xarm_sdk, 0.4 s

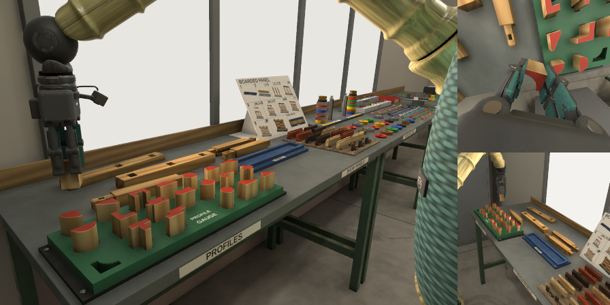R 832 89 145, 1 0 -100, -63 78 -1, 33. Base. Camera 300 518 354, 37 -88 -29, -92 -39 1
arm.set_servo_cartesian([831.9, 89.4, 145.5, -179.5, 0.2, -140.9])
arm.set_gripper_position(250)
base.move(0.0, 0.0, 0.0)

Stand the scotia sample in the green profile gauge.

arm.set_servo_cartesian([761.5, 133.9, 140.4, -179.7, 0.2, -176.0])
arm.set_gripper_position(177)
